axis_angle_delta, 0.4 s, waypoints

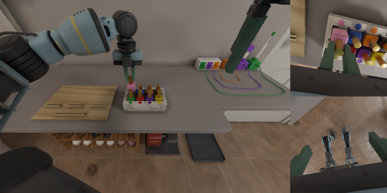R 422 -100 328, 0 0 -100, 0 -100 0, 110. L 593 247 136, 1 0 -100, 36 -93 0, 17. Base. Camera 220 30 406, 69 27 -67, 36 -93 0

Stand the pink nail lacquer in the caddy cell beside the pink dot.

right position: 0.0 0.0 0.0
left position: 0.0 0.0 -2.6; rotation: 0.71 0.37 0.59 0.3; gripper: 0.0
base: 0.0 0.0 0.0
